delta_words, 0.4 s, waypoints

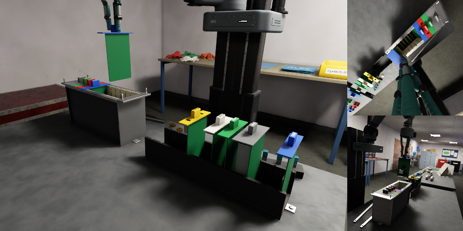R -201 -8 815, 1 100 1, -79 0 62, 20. Base. Camera 408, 1 36 93, 100 -2 0

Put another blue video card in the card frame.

R left 96 down 9 away 75 tipaway 0 close 20 B500500500
